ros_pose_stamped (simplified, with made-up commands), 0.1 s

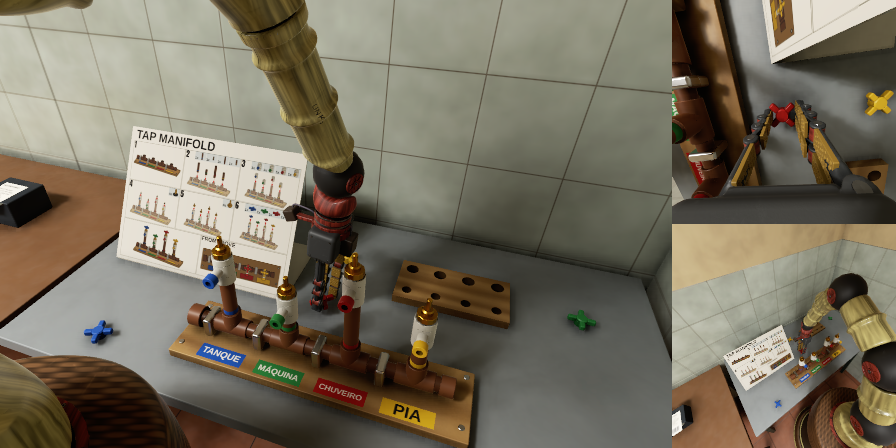R 447 -330 40, 4 9 -100, 90 -43 0, 36. Base. Camera -177 -322 638, 82 -4 -57, -4 -100 2
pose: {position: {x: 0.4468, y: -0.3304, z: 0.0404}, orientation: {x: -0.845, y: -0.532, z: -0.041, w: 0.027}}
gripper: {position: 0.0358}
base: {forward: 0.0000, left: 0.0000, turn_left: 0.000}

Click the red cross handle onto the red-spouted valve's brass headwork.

pose: {position: {x: 0.4362, y: -0.3346, z: 0.0794}, orientation: {x: -0.823, y: -0.566, z: -0.040, w: 0.030}}
gripper: {position: 0.0000}
